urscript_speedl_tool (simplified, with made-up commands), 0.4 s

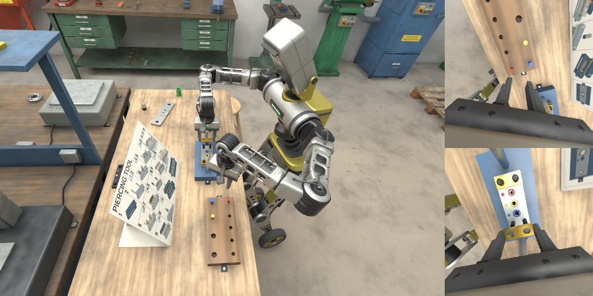R -31 805 818, 0 100 0, -100 0 -6, 57. L 47 745 518, 0 100 -1, -90 0 44, 29. Base. Camera 921, 4 73 69, 100 -5 0

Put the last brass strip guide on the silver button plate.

right: speedl(in_tool([0.001, 0.001, 0.043, 0.00, -0.02, 0.00]), a=5)
right: rq_move(145)
left: speedl(in_tool([0.000, 0.000, 0.000, 0.00, 0.00, 0.00]), a=5)
left: rq_move(189)
set_base([0.000, 0.000, 0.000])
